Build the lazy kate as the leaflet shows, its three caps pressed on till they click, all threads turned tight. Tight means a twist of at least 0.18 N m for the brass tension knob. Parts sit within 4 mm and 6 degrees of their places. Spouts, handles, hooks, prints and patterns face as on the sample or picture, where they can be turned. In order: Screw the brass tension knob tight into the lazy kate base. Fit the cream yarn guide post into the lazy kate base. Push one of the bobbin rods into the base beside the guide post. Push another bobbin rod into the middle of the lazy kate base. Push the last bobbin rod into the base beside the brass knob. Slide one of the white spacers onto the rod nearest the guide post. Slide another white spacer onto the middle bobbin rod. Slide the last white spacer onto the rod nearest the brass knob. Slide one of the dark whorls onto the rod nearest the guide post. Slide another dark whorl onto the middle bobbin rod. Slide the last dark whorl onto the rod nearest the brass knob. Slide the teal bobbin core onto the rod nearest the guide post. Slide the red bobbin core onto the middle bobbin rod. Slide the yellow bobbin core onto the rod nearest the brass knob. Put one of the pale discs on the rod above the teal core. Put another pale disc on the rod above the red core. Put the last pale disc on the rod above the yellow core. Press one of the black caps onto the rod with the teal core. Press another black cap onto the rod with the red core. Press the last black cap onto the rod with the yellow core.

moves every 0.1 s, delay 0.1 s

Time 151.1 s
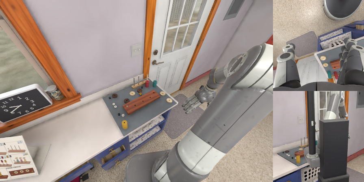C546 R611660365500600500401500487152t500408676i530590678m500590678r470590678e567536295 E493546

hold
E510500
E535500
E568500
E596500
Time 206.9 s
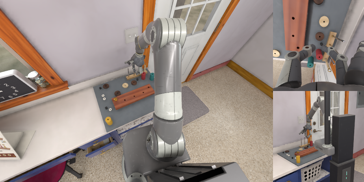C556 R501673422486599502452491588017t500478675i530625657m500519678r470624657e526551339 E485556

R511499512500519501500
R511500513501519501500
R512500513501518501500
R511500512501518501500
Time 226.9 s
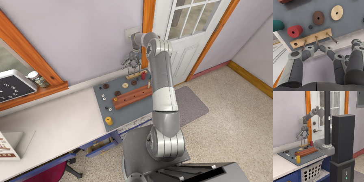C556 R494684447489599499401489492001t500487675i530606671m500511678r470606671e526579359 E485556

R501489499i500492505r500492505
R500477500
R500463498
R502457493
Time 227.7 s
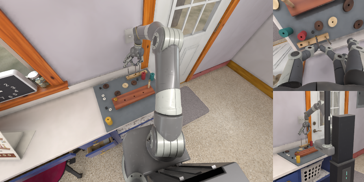C556 R500667432489599499401489492001t500487675i530599675m500511678r470599675e532558346 E485556

R519504450
R520504450
R520505450
R519505450
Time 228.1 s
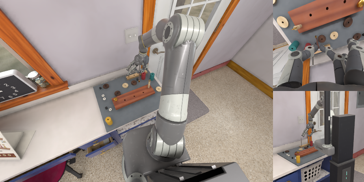C556 R510670407489599500401489492001t500487675i530599675m500511678r470599675e538544332 E485556

R517504456
R514503463
R510502473
R507501483
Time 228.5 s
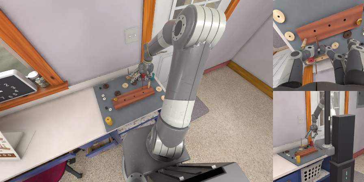C556 R516671393489599499401489492001t500487675i530599675m500511678r470599675e540537322 E485556

R503501492
R501500497
hold
hold
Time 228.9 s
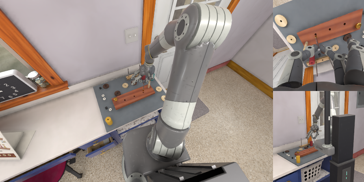C556 R516671391489599499401489492001t500487675i530599675m500511678r470599675e540536321 E485556

R500500500
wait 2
R501504498
R501507496
R501507496
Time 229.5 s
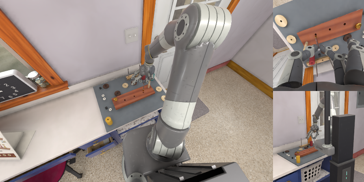C556 R516673390489599499401489492001t500487675i530599675m500511678r470599675e541537321 E485556

R500505498
R500505499
R500505499
R500504500
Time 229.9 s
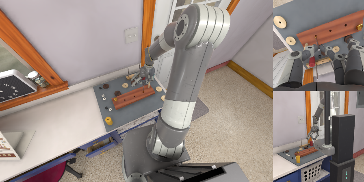C556 R516675390489599499401489492001t500487675i530599675m500511678r470599675e541537322 E485556

R500504500
R500504500
R500504500
hold
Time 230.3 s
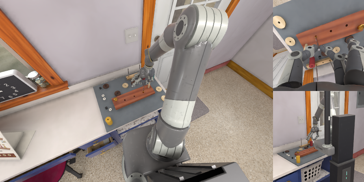C556 R516677390489599499401489492001t500487675i530599675m500511678r470599675e541538323 E485556

hold
hold
R501504499
R500507499
R500508499
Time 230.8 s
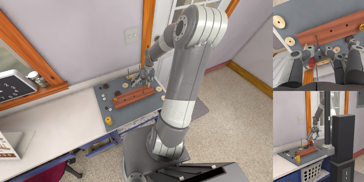C556 R516678390489599499401489492001t500487675i530599675m500511678r470599675e541538324 E485556

R500508500
hold
hold
hold
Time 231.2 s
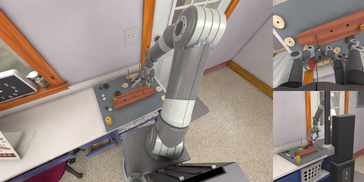C556 R516678390489599499401489492001t500487675i530599675m500511678r470599675e541539325 E485556

R500503499t500513494m500477489
R500501499t500501500m500499500
R500501499t500499500m500501500
R500501499t500498500m500502500
Rt500497500m500502500
R500499500
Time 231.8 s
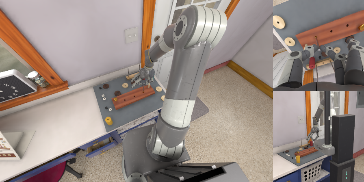C556 R516678390489599499401489492007t500484675i530599675m500515678r470599675e541539324 E485556

R500492500t500497500m500502500
R500485501t500499499m500501499
R500484500t500499500i500506497m500502500r500506497
R499487501i500514491r500514491
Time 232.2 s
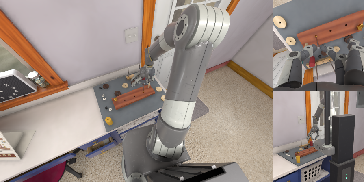C556 R516673390489599499401489492010t500483675i530603673m500516678r470602674e541537321 E485556

R499492501t500498501i500518488r500514491
R500498500i500513491r500511492
Ri500511491r500512491
Rt500503501i500509492m500496500r500512490
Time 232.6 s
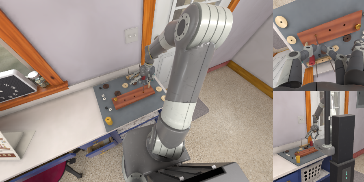C556 R516671390489599499401489492012t500481675i530618663m500517678r470615665e540536320 E485556

Rm500495500
Rt500504500m500495500
Rt500505500m500494500
Rt500505500m500495500
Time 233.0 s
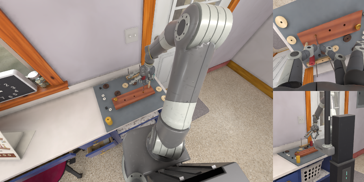C556 R516672390489599499401489492004t500485676i530620661m500512678r470624657e540536320 E485556

Rt500505500m500495500
Rt500501500m500498500
R500503500t500508497i500502498m500488495r500497502
R500506500t500517492i500499500m500473486r500494505
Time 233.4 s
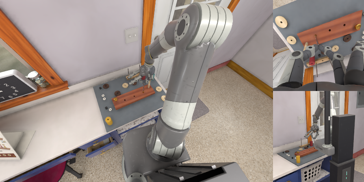C556 R516672390489599499401489492000t500488676i530620661m500508678r470624657e541536320 E485556

R500508500t500521490i500494505m500469482r500493506
R501509500t500515493i500492506m500477488r500492506
R501512499t500511495i500496503m500483492r500492506
R501515499t500507497i500500499m500488495r500492506
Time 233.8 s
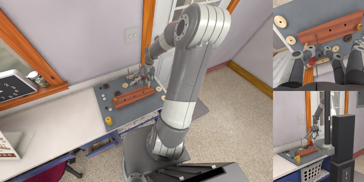C556 R516674391489599499401489492000t500490675i530612668m500506677r470615664e541537322 E485556

R501516498t500503499i500503497m500494498r500496503
R501516498r500500501
R500515499r500503498
R500514499i500502499r500504497
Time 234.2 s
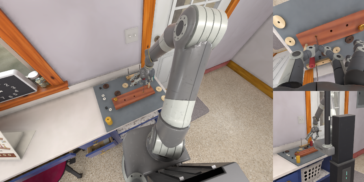C556 R516678391489599499401489492000t500490675i530614665m500507677r470613666e541538324 E485556

R500514499
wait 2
R500513498i500501499r500501499
R500512498
R500504498
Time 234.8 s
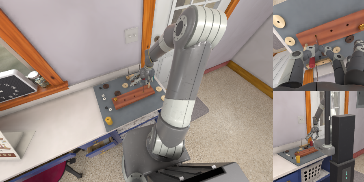C556 R516678391489599500401489492000t500490675i530616664m500507676r470616664e541538325 E485556

R500493498
R500476499
R498462502t500503499i500502498m500496498r500503498
R488472515500498500500t500501500i500505496m500500499r500505496
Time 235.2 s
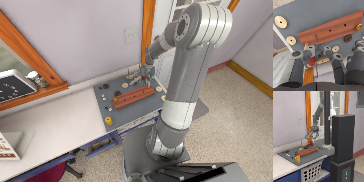C556 R516666391489599499401489491000t500489676i530618663m500508678r470618663e540535319 E485556

R478491531500497500500t500495500i500506495m500506500r500506495
R473505540499496500500t500489500i500505496m500511500r500505496
R472508541500496500500i500503497r500504497
R471509539501496500500i500502498
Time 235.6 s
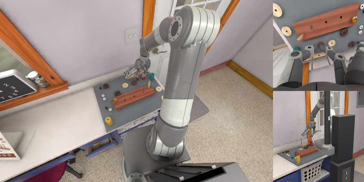C556 R504668408489599498402489485013t500480676i530623658m500517678r470624657e537542330 E485556

R471510539501496500500r500501499
R471511540501496500500
R472510540501496500500
R473509539501496500500
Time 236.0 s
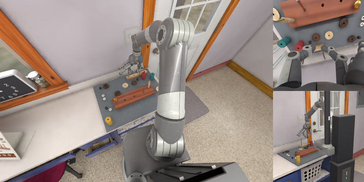C556 R491672425490599497403490479017t500478676i530624657m500519678r470624657e531555344 E485556

R474509537501497500500
R477509532501497501500
R481507526501497501500i500501500
R487504518
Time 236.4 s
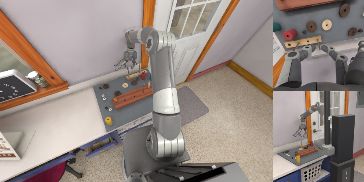C556 R483675437490599496404489475018t500478676i530624657m500519678r470624657e523570354 E485556

R492503511501499500500
R497501505
hold
R500500500
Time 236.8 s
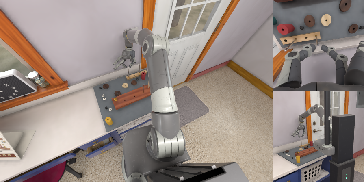C556 R481676440490599497404489474018t500478676i530625657m500519678r470624657e521573356 E485556

hold
hold
R500509501
R499517501
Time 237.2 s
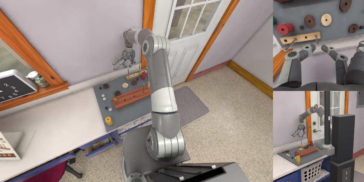C556 R480677441490599497404489474018t500478676i530625657m500519678r470625657e521574357 E485556

R499519501
R500514500
R501507500
hold
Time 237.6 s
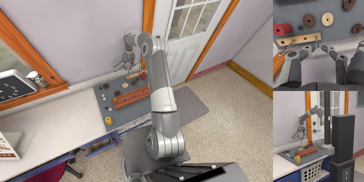C556 R480684441490599497404489475018t500478676i530625657m500519678r470625657e521577358 E485556

R500500500
Rt500504500m500496500
Rt500505500m500495500
hold
Rt500505500m500495500
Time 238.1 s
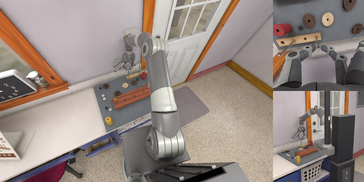C556 R480684441490599497404489475011t500481676i530625657m500516678r470625657e521577358 E485556

Rt500505500m500495500
Rt500505500m500495500
Rt500504498m500493497
Rt500514493i500496503m500477488r500494505
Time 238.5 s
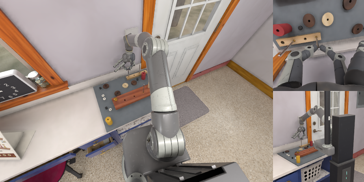C556 R480684441490599497404489474004t500485676i530625657m500512678r470624657e521577358 E485556

Rt500524487i500493506m500463477r500493506
Rt500527485i500493506m500460474r500493506
Ri500492506r500492506
Ri500492506r500492506
